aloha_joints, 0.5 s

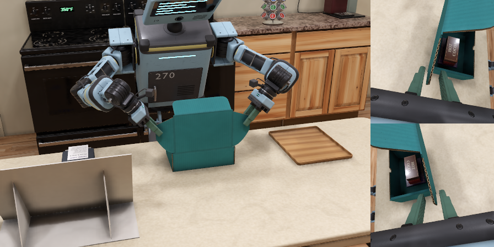R joints 101 34 -52 73 98 -85 -55, 631 -162 921, 4 64 -77, 100 -4 2, 30. L joints 103 36 -56 72 101 -84 -56, 631 172 922, 4 -63 -77, -100 -3 -2, 30. Torso joints 349. Base. Camera 2013 -328 1559, -90 17 -40, 20 98 -3
[1.795, 0.621, -0.984, 1.262, 1.762, -1.459, -0.986, 0.27, 1.755, 0.590, -0.915, 1.275, 1.705, -1.476, -0.959, 0.27, 0.349, 0.000, 0.000, 0.000]

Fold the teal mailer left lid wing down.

[1.795, 0.622, -0.983, 1.261, 1.762, -1.460, -0.988, 0.16, 1.755, 0.590, -0.915, 1.276, 1.705, -1.476, -0.959, 0.11, 0.349, 0.000, 0.000, 0.000]
